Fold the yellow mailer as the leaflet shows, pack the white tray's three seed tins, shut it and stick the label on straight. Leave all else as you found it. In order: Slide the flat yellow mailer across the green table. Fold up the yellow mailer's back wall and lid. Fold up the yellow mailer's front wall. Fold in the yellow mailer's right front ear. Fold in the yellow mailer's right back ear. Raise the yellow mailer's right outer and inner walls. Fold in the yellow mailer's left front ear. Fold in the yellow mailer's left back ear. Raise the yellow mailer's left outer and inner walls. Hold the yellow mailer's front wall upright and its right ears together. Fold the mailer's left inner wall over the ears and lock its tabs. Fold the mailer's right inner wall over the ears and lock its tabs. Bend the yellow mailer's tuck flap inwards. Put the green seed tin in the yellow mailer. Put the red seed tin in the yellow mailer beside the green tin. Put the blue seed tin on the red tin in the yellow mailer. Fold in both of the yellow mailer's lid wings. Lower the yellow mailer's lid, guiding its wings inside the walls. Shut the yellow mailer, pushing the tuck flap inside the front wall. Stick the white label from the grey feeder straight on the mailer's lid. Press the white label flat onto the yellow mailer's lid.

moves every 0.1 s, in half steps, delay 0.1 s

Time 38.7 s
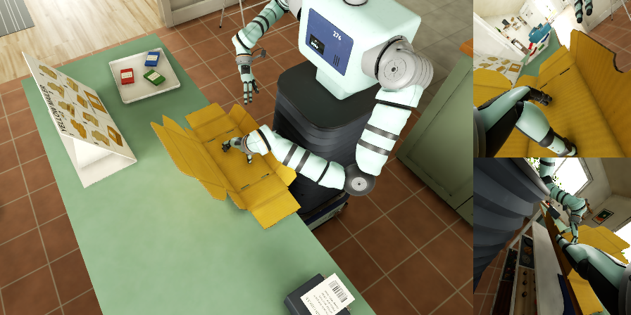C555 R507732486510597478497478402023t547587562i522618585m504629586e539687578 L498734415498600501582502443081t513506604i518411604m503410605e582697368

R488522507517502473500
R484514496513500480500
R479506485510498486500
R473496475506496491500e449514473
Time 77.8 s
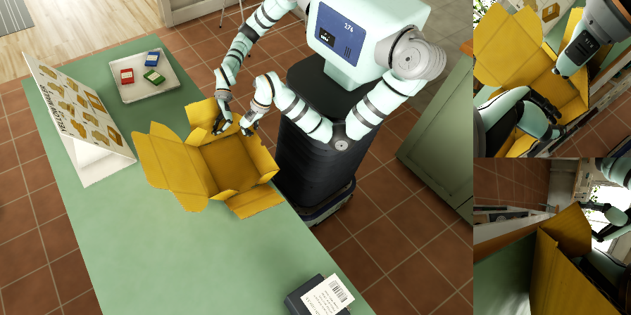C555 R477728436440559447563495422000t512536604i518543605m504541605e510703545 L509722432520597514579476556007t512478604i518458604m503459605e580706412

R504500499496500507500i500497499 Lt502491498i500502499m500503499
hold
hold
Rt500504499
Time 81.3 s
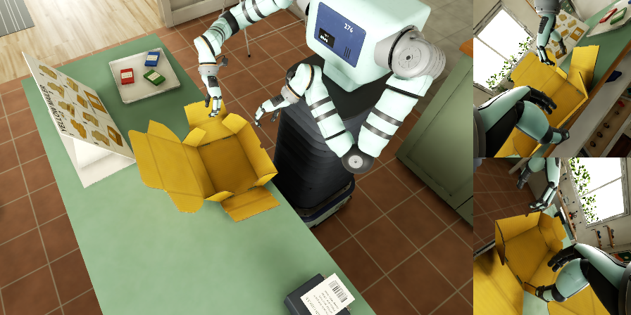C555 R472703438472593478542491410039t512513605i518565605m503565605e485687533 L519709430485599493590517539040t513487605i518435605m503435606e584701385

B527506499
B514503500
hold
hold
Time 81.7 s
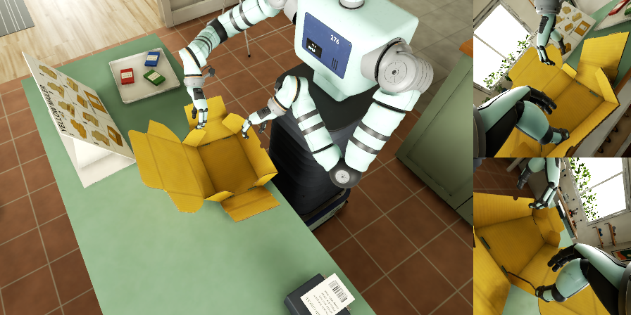C555 R465704430473594479542492410039t512513605i518565605m503565605e480686528 L511711422486599494591515539040t513487605i518435605m503435606e579702380

hold
hold
hold
hold
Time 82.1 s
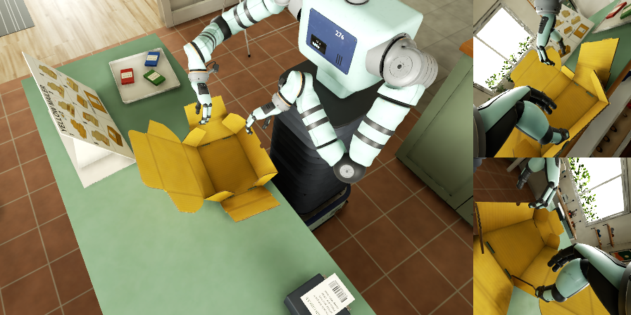C555 R466704431472594478542491410039t512513605i518565605m503565605e480687528 L512710424485599494591516539040t513487605i518435605m503435606e579701380

hold
hold
hold
R506498501 L507510506499500504500
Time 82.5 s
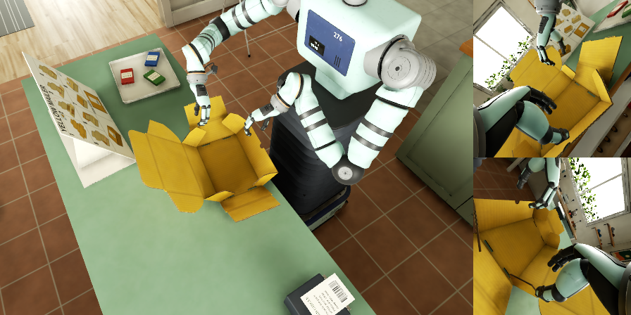C555 R466704431472594478542492410039t512513605i518565605m503565605e480686528 L513710424485599494591516539040t513487605i518435605m503435606e579702380

R504504499t500501500i500499500m500499500 L509526506496500507500t500499500m500501500
R502512499503500497500 L509530504496500509500i500501500
R502520499503500495500 L507528504496500509500
R499528498501500494500 L507528504496500509500t500499500
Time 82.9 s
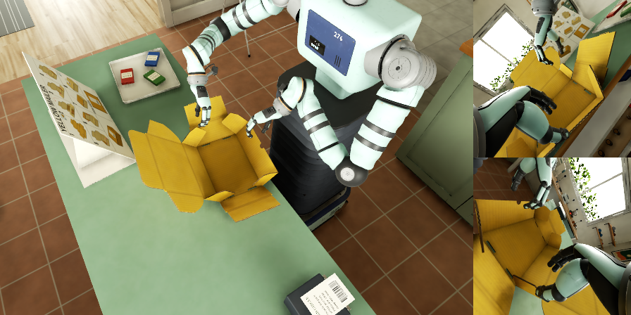C555 R466707431474595480542492410038t512514605i518565605m503565605e481687528 L514716425479597491589523539038t513486605i518435605m503436605e582701377

R497532497501500494500 L505526503495502511500
R495536497503500495500 L503524503495502511500e500488484
R493538496504500493500 L504526501495500511500e499490485
R493540496504500493500 L504526501495500511500
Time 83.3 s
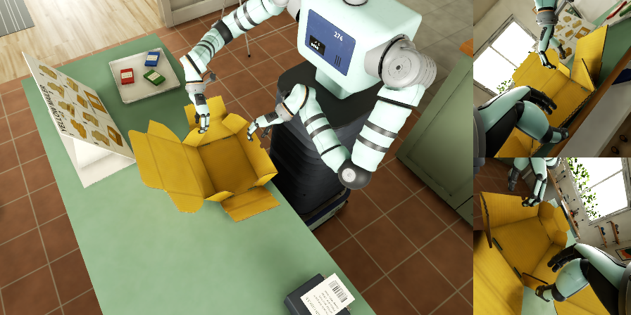C555 R464716431480596482541491409038t513514605i518565605m503564605e483690526 L514723426471595487587532537038t513486605i518435605m503436605e582699374

R495536497504500493500t500503500i500497500m500497500 L504524499496500509500t500497500i500503500m500503500
R497520495t500505500i500495500m500495500 L504514499499500506500t500495500i500505500m500505500
R501504496t500505500i500495500m500495500 Li500505500m500506500
Rt500505500i500495500m500495500 Lt500495500i500505500m500506500
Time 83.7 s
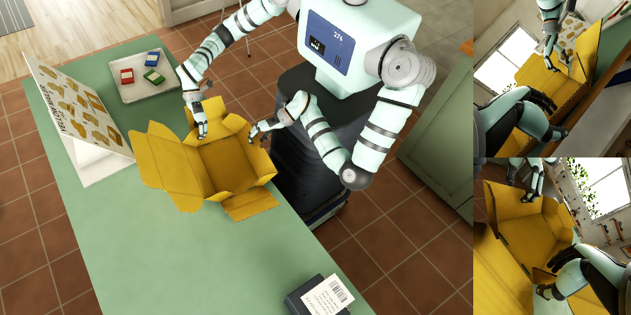C555 R463721430483597483541491409030t513518605i518560605m503560605e483691524 L514727425466593485585537536030t513482605i518440605m503440606e583699374

Rt500505500i500494500m500495500 Lt500495500i500505500m500506500
Rt500505500i500494500m500495500 Lt500495500i500505500m500506500
Rt500505500i500494500m500495500 Lt499495500i500505500m500506500
R502496499t500505500i500494500m500495500 Lt499495500i500505500m500506500
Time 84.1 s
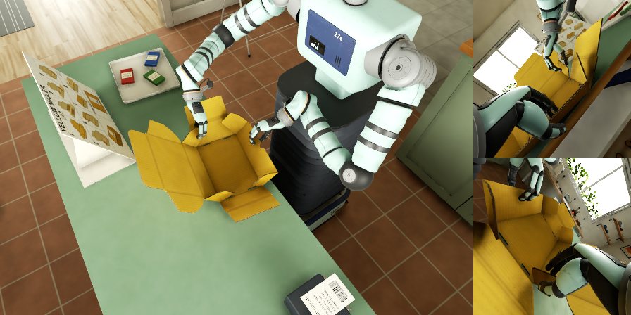C555 R463721430483597483541492409018t513523605i518554606m503555605e483691524 L514726425466593485586537537018t513477605i518445605m503447606e583699374

Rt500505500i500494500m500495500 Lt500495500i500505500m500506500
Rt500505500i500494500m500494500 Lt500494500i500505500m500501500
Rt500505500i500494500m500494500 Lt500494500i500505500m500499499
Rt500506500i500494500m500494500 Lt500494500i500505500
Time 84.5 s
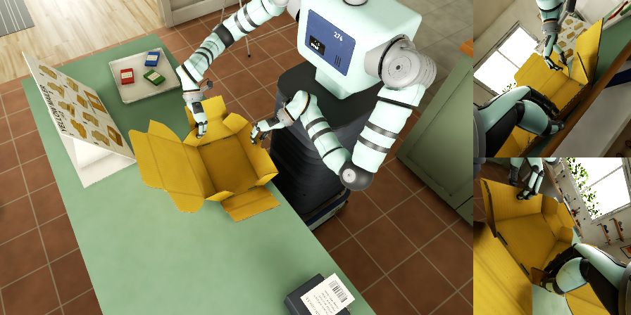C555 R463721429483597483541492409006t513529605i518547606m503548606e483691524 L514726425466593485586537536008t513471605i518451606m503450606e583699374

Rt500506500i500494500m500494500 Lt500494500i500501500
Lt500494499
Rt500505498i500496498m500498498 Lt500495498i500504498m500502500
R502498500t501510496i499495498m501497498 Lt501492496i499509497m500503499
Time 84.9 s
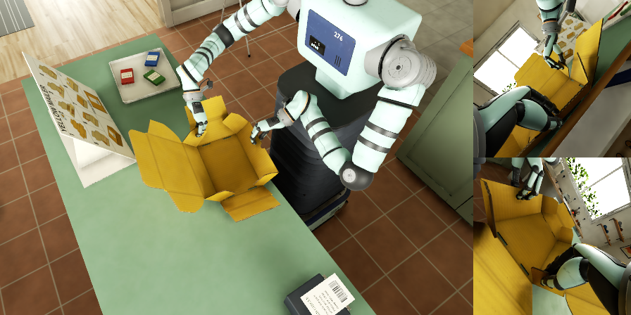C555 R464721429483597483541492409000t513531606i518543606m503545606e483691524 L514726425466593485585537537004t513466605i518451606m503449605e583699374

Rt502514494i499493497m501496497 Lt501490496i499512496m500504499
Lt501490496
Ri499491497m500494497
hold
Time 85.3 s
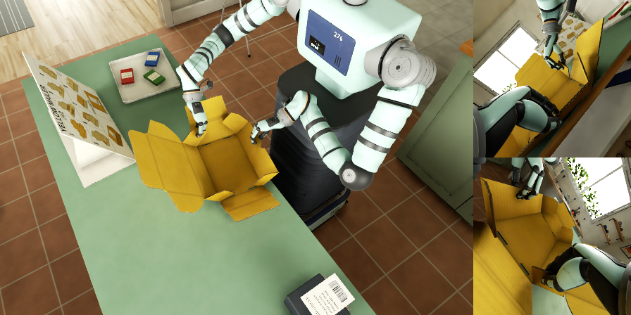C555 R464721429483597483541491409000t513532604i517543606m504545605e483691524 L514726425466593485585537537001t513466604i518453606m503451605e583699374

hold
hold
hold
hold
hold
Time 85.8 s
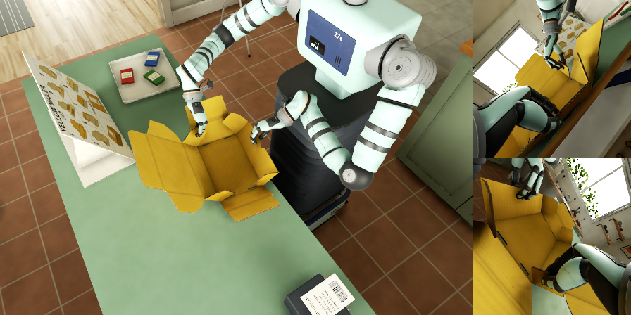C555 R464721429483597483541491409000t512531604i517542605m503544605e483691524 L514726425466593485585537537001t513466604i518453606m503451605e583699374

R500496500
hold
hold
R504498501 L500496500500500498500
R511502498497498505500 L492492500505496489500
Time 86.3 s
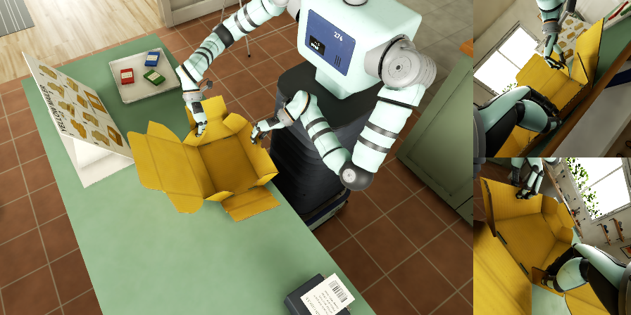C555 R463721429483597483541491409000t512531604i517542605m503544605e483691524 L514726425466593485585537537001t513466604i518453606m503451605e583699374

R515506497495494511500 L482488498511494478500
R517508498494492515500i500494497m500496498 L478486497513494472500e479502518
R517510498492492517500 L476486496513494472500e474502521
R515510497489492520500 L476488496512492474500e475504525
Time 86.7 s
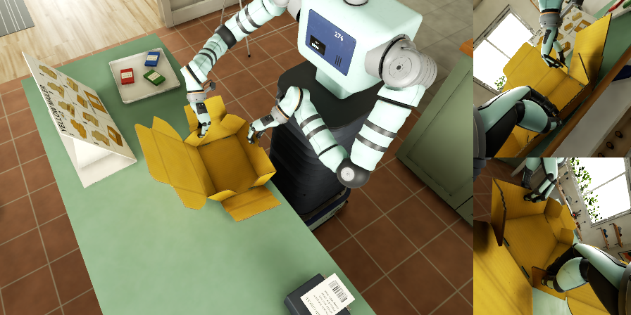C555 R466722429475594478546492412000t513531604i517542605m503543605e487694526 L511724425483598492588519542000t512466604i518454605m503452604e579700378

R515512497489494520500 L477490494512492476500e477506525
R515512499489494522500 L479490495511494478500e477504525
R512512501486492525500m501498499 L481492495513494479500e478502523
R510510500486492525500 L481494495513492480500e476496521
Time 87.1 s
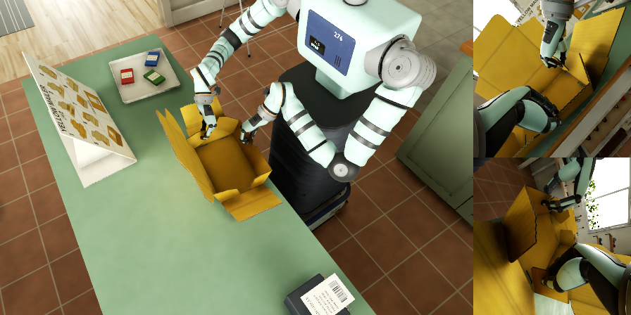C555 R468725428462587469552492415000t513531605i517541605m503543604e493699529 L506723424501600501588498548000t512466604i518454605m503452604e574701384

R509510498486492525500 L482494496511492482500e471488509
R506510499486492523500 L484496496508492483500e469482501
R504508499486492523500 L486498497507494487500e473482500
R504506499487494521500 L490496498506494491500e480484497
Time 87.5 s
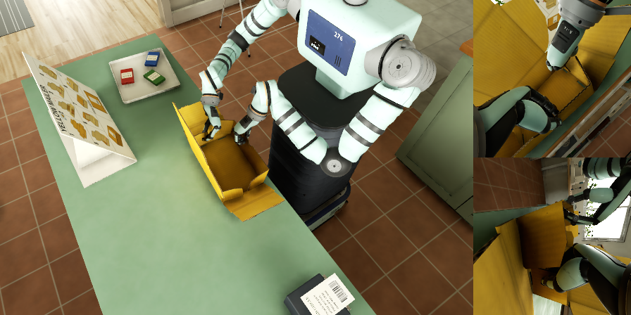C555 R469727428449574457558493419000t513531605i517541605m504543604e500703533 L502722424515598509583483553000t512466604i518455605m503452604e568698385

R502506499488494518500 L492498500506494493500t503489496i499506497e482484496
R503506497490494516500 L494500501503496495500e483486494
R503508497490496516500 L496500501503496497500e486486490
R503510497488498514500t501515495i500492497m500498499 Le490488489
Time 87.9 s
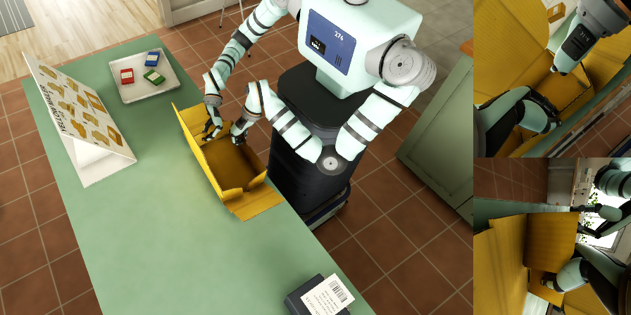C555 R469727427442564449563495422000t513530605i517541605m504542604e502703535 L501722423519597513580476555000t511466604i517455604m503452604e565695383

R502510499489500512500 L500500502500498500500e492488490
R502512499494502509500 L500502502
hold
hold
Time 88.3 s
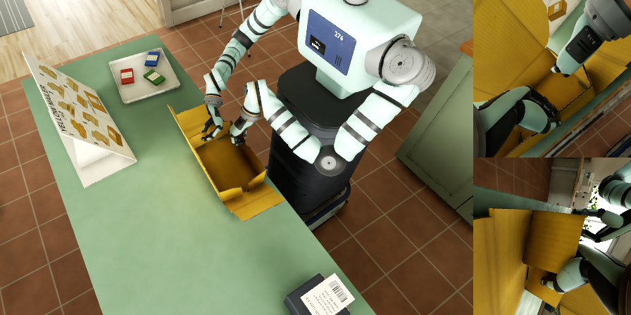C555 R468726427440559446564496423000t513530604i518541605m504542604e502703536 L500722423520597514579476556000t511466604i517455604m503452604e564693382

R504510499499508496500 L501500502500504502500
R501508502505512487500 L502498500500508502500
R501504502508512485500e513512487 L500498500499510504500
R500502500508510485500 L498496500499508504500
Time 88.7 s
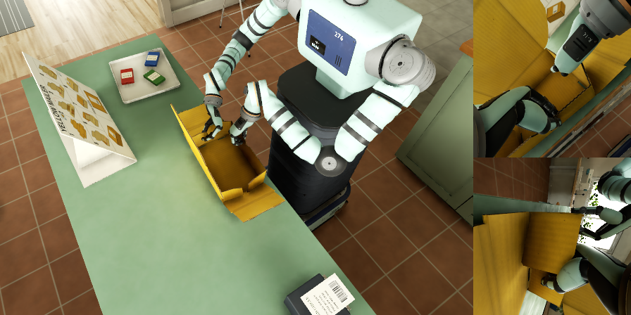C555 R468727428443566452561495421000t513531604i518541605m504542604e502704534 L501722423519597513581477553000t511466604i517455604m503452604e565693381

R498500500507508487500
R496498501506504491500 L498496500
R496498499504500493500 L498496501
R497498497503496495500 L496496501500498500500
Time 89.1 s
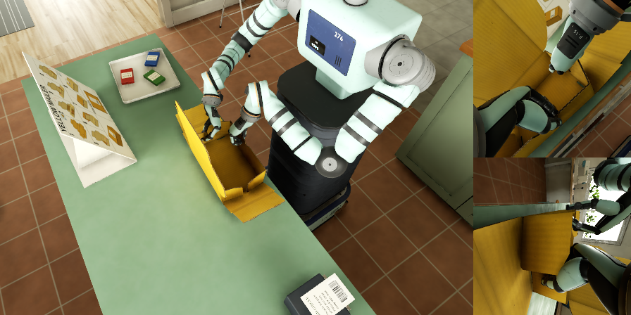C555 R468727428447573457557494418000t513531604i518541605m504543604e500703532 L500722423519598512583478551000t512466604i517455604m503453604e565693381

R497498497503494497500 L496498501500494498500
R495500495500492498500 L495498503500492498500
R495500495500492500500 L495498503500492498500e489492503
R495500495500492500500 L495496503502492499500e488488497
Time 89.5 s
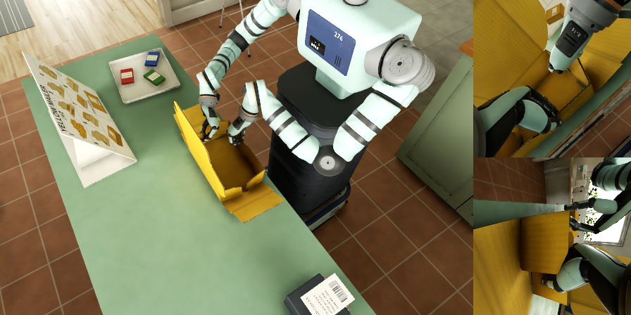C555 R466728427451575456561493421000t513531604i518542605m504542604e497701531 L499722424519597513580477555000t512466604i517455604m503453604e563692382

R499498496500494500500
L502498500500498500500
hold
hold
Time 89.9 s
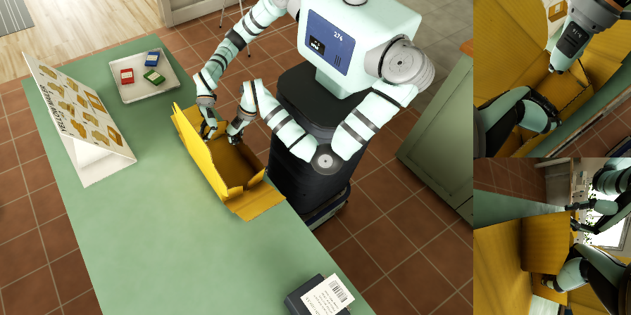C555 R466728427452575454563494423000t513531605i518542605m504542604e495700531 L498722424519597514578476557000t512466604i517455604m503452604e562691382

B500499500
Li501505498m500502499 B501491500
B503476500
B505462500
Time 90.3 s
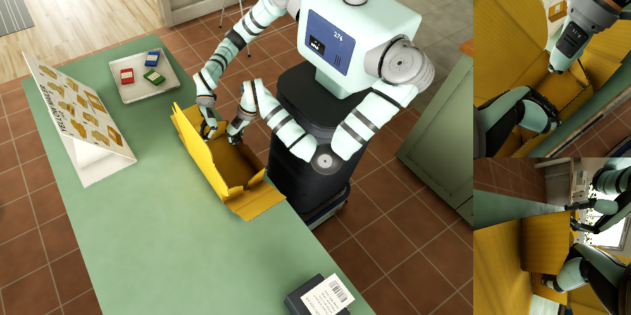C555 R465727428452575455563494423000t513531605i518542605m504542604e492700535 L497722425519597515578476557000t513466604i517455604m503453604e558692386

B506455500
L491498510 B505457500
B504466500
B503481500
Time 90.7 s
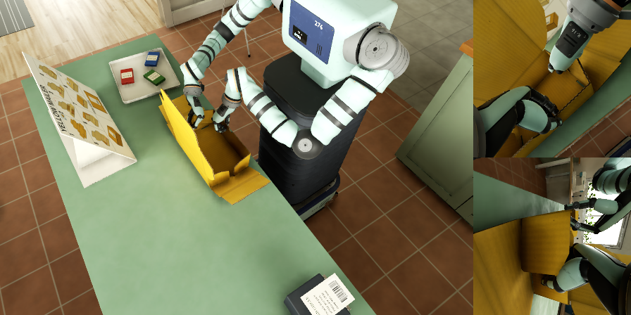C555 R450728444453575454563493423000t512531604i518542605m504543604e480700548 L482722441520597514578476557000t513466604i518455604m503453604e546691399

R513496487
hold
hold
hold
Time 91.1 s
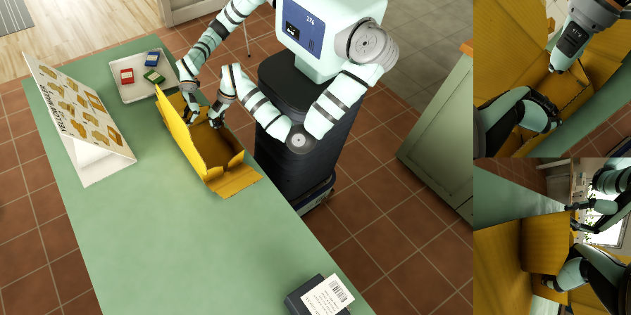C555 R450728444452575455564494423000t513531605i518542605m504542604e479700549 L482722441519597515578476557000t513466604i518455604m503453604e546692400

hold
hold
hold
hold
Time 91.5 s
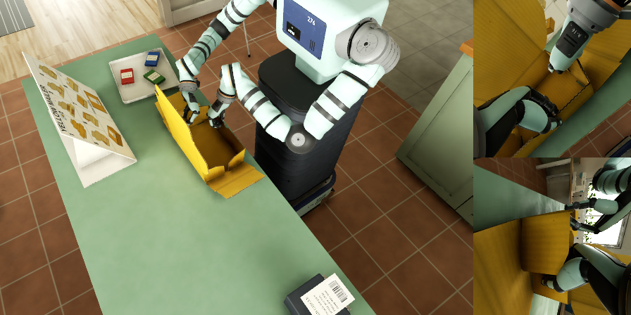C555 R449728445452575454563493423000t512531604i518542605m504543604e479700549 L481722443520597514578476557000t513466604i518455604m503453604e545691400

hold
R502496500
hold
R499498504502494499500
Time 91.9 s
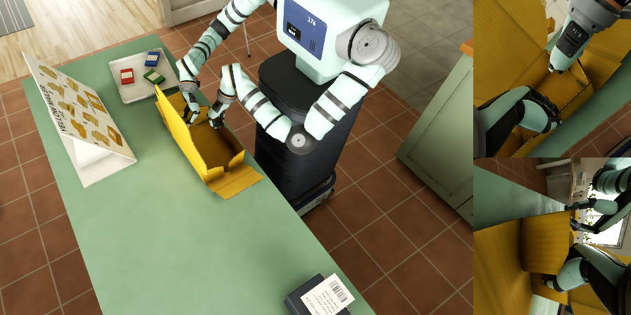C555 R449728445452575454563494423000t513531604i518542605m504543604e479700549 L481722442519597514578476557000t513466604i518455604m503453604e545691400

R494498509506486493500
R491498510503482495500
R491500510500482500500
R494500509494484507500
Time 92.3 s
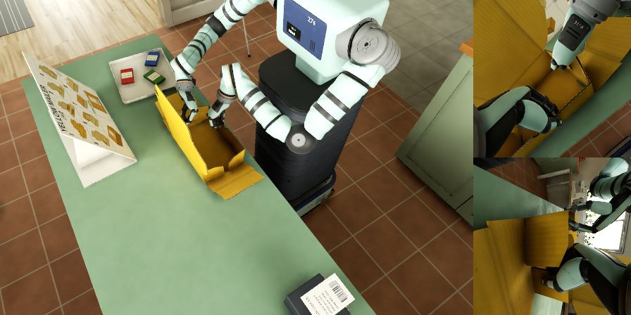C555 R447728447459577451571493430000t512531604i518542605m504543604e474696550 L481722442519597514578476557000t513466604i518455604m503453604e545691400

R499500506489488512500
R501502502486494515500 Lt501490496i499504499m501502499
R504502501484500517500t502513496m500496498
R506502499484506515500 L500498498500502500500
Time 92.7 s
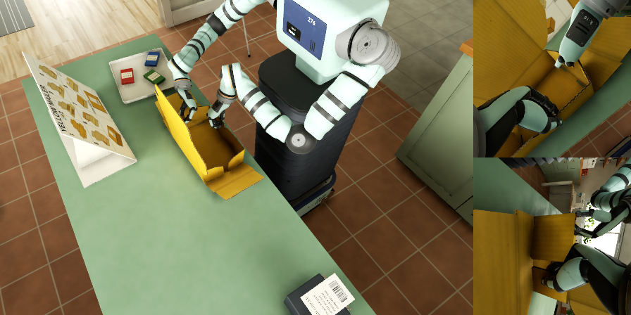C555 R447728447456569442576494436000t512531604i518542605m504543605e478699552 L481722442519597514578476557000t513466604i518454605m504453604e545691400

R507502498487510513500 L499498496500504500500
R510504494491516510500 L497500495500504500500
R511504490494520509500 L496500493500504500500
R511504490494520509500 L498500493500504500500
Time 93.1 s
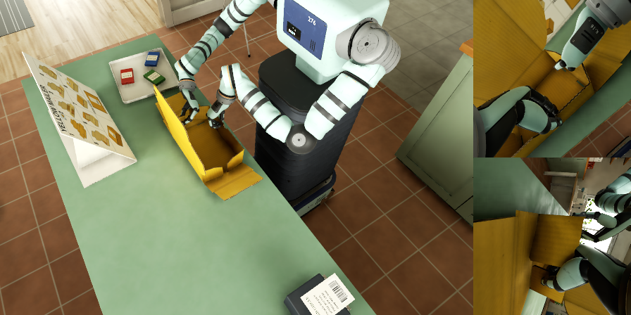C555 R447728447446561441570494429000t513531605i518541605m504543604e485703553 L481722442520597513580476555000t513467604i518455605m504454603e545691399

R511504490496520509500
R510504492496516507500
hold
L500500498
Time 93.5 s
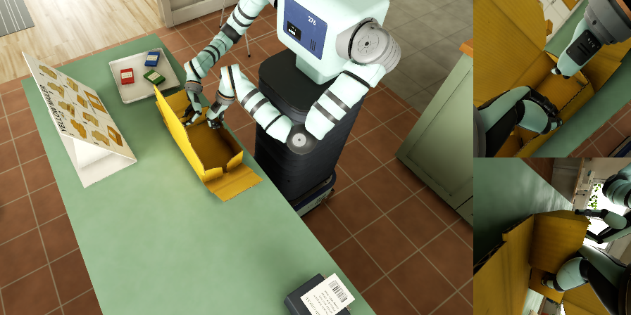C555 R449728445438558447562495422000t513531605i518541605m504543604e491707550 L480722441520597513581476554000t513467604i518455605m504454603e545691399

hold
R502502499 L502498500
hold
hold
hold
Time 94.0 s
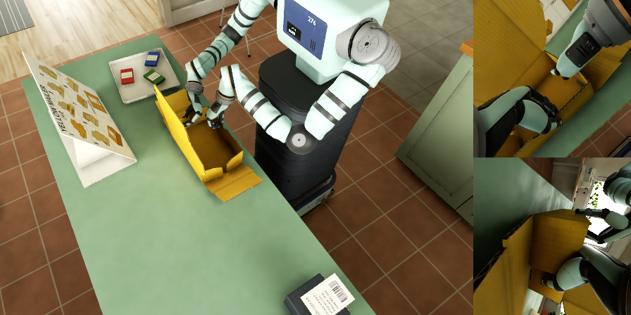C555 R449728445438558447562495421000t513531605i518541605m504543604e491708550 L480722441520597513581476554000t513467604i518455605m504454603e545691399

L500498498
L502498500
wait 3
Lt501493498i500502499
Lt500498500i500501500m500501500
Lt500501500i500499500m500499500
Lt500501500i500498500m500498500
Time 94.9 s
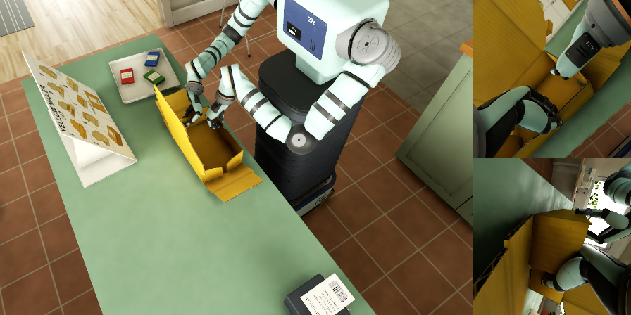C555 R449728445438558447562495421000t513531605i518541605m504543604e491708550 L480722441520597513581476554001t513467604i518454605m504454604e545691399

Lt500502500i500498500m500497500
Lt500502500i500497500m500497500
Lt500507500i500493500m500494501
Li500493500
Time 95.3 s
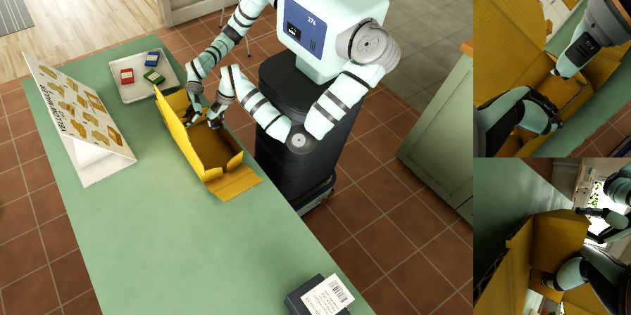C555 R449728445438558448562495421000t513531605i518541605m504543604e491708550 L480722441520597513581476554006t513470604i518452605m504451603e545691399

Lt500506500m500496501
Lm499497501
L500488498
L501464496500502500500
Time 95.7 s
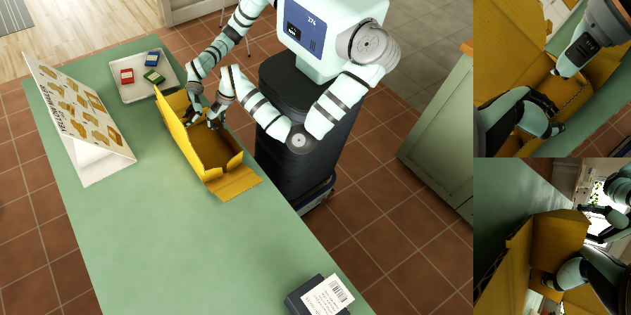C555 R449728445438558448561495421000t513531605i518541605m504543604e491708550 L480722441520597513581476554018t513476604i518445605m504446605e545691399

L502444492500506502500t500499500m500501500
L504442482501514506500m500501500
L507446471500524510500
Rt500514495 L509452461497532514500
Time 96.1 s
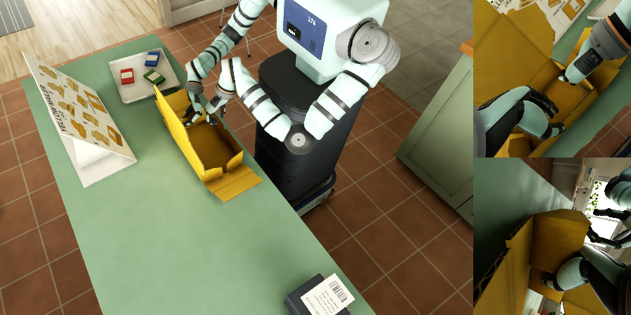C555 R449728445438558447561495421000t513531605i518541605m504543604e491708550 L481711438518598512586479547017t513476604i518445605m503446605e545687394

L510458451496540516500
L512466441495546519500t500501500
L515470436497552522500
L518472432496554524500
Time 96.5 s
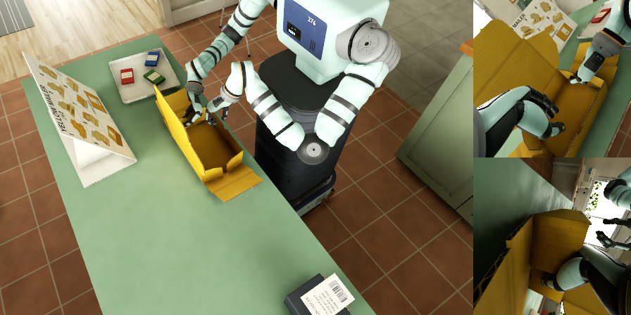C555 R449728445438558447562495421000t512531605i518541605m504543604e491708550 L482703427507600505598493518017t513476604i518445605m503446605e557686382

L522474427498552524500e589502456
L526478424503552523500e595502463
L534482420505550524500e598500470
L539486415508546527500e598498478
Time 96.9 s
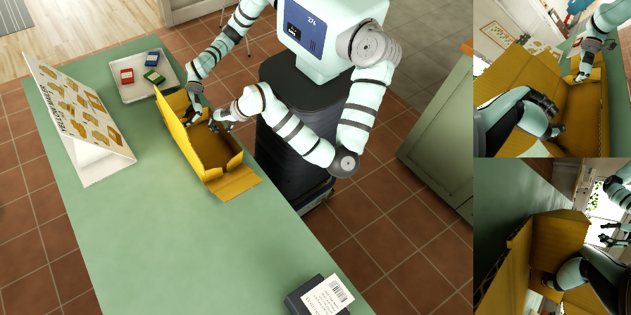C555 R449728445438558447562495421000t512531605i518541605m504543604e491708550 L487698410490599505597511477018t513476604i518445605m503446605e578685373

L544492412510544527500e589500489
L549496409512542526500e575502497
L549502409515538524500e554506505
L546512410517532525500e535512510
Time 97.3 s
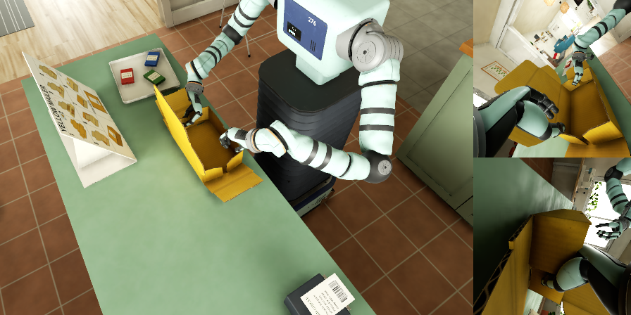C555 R449728445438558447562495421000t512531605i518541605m504543604e491708550 L496696391474595519580532449018t513476604i518445605m503446605e595686372

L543524414517526525500
L543534416517520523500
L540542417518514521500
L538550419518510519500
